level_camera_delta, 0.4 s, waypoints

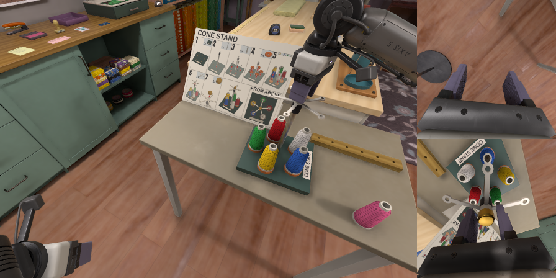R 235 258 399, 0 100 0, -74 0 -68, 35. L -296 445 84, -5 95 32, 99 1 14, 66. Base. Head -32 47. Camera 524, 0 73 68, 100 0 0

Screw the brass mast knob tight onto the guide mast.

R501500500500395500500 L500500500 B500500500 E501500
